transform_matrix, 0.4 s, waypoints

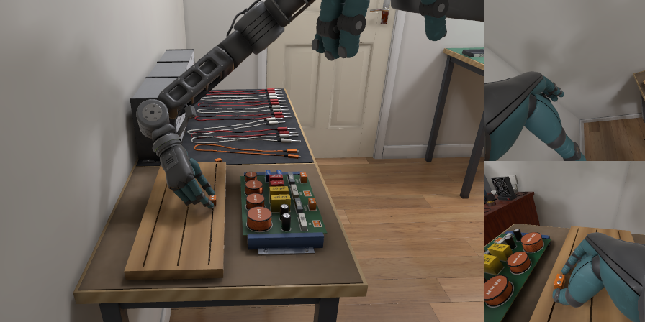R 448 -212 40, -54 24 -81, 42 91 -1, 17, tips 15 25 124, 15 70 125, 7 43 74, -10 40 66. L 449 243 459, 0 0 -100, -100 0 0, 96, tips 15 12 123, 21 -106 124, 4 -106 125, -13 -107 122. Base. Camera 702 497 514, -38 -81 -45, -90 43 -1
right matrix: -0.731 0.418 -0.540 0.448 0.343 0.909 0.238 -0.212 0.590 -0.011 -0.808 0.040; gripper: 0.017; thumb: 0.015 0.025 0.124; index: 0.015 0.070 0.125; middle: 0.007 0.043 0.074; ring: -0.010 0.040 0.066
left matrix: 0.000 -1.000 0.000 0.449 -1.000 0.000 0.000 0.243 0.000 0.000 -1.000 0.459; gripper: 0.096; thumb: 0.015 0.012 0.123; index: 0.021 -0.106 0.124; middle: 0.004 -0.106 0.125; ring: -0.013 -0.107 0.122
base: 0.000 0.000 0.000

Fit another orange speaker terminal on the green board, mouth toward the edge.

right matrix: -0.810 0.419 -0.410 0.445 0.376 0.908 0.184 -0.212 0.449 -0.005 -0.893 0.059; gripper: 0.018; thumb: 0.015 0.024 0.124; middle: 0.007 0.044 0.074
left matrix: 0.000 -1.000 0.000 0.449 -1.000 0.000 0.000 0.242 0.000 0.000 -1.000 0.459
